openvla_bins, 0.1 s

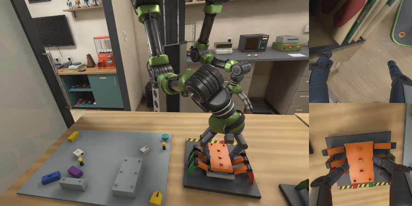R 201 157 468, 3 90 43, -98 -6 21, 51, tips 0 -33 144, 12 35 146, -12 35 146. L 512 24 934, 26 96 10, -37 0 93, 126, tips 0 75 145, 12 -74 147, -12 -74 147. Base. Camera 1312, -8 -87 -48

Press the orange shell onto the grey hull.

128 129 129 128 128 128 74 128 128 128 128 128 128 128 128 128 128 128 128 128 128 128 255 128 128 128 128 128 128 128 128 128 128 128 128
